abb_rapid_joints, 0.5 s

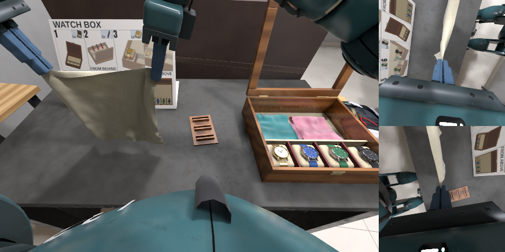R joints 102 4 -70 86 -76 96 -10, 383 99 266, -3 27 -96, 99 13 1, 2. L joints -31 108 58 107 -54 98 -47, 364 316 277, 2 -27 -96, -100 -10 0, 2. Torso joints 256. Base. Head 6 49. Camera 107 8 431, 66 7 -75, 10 -100 0
T_ROB_R: MoveAbsJ [102.0,4.1,-69.6,86.4,-76.1,96.1,-10.1], vmax, fine, tool0;
T_ROB_R: g_MoveTo 1.7;
T_ROB_L: MoveAbsJ [-30.9,108.4,58.2,107.5,-54.0,98.5,-46.7], vmax, fine, tool0;
T_ROB_L: g_MoveTo 1.8;
Set_torso [256.0];
Set_base [0.0,0.0,0.0];
Set_head [5.7,48.8];

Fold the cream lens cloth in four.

T_ROB_R: MoveAbsJ [100.3,5.4,-69.3,83.6,-77.3,94.7,-15.9], vmax, fine, tool0;
T_ROB_R: g_MoveTo 0.0;
T_ROB_L: MoveAbsJ [-36.0,110.6,60.3,103.2,-54.1,96.0,-49.3], vmax, fine, tool0;
T_ROB_L: g_MoveTo 1.7;
Set_torso [257.3];
Set_head [5.8,48.8];
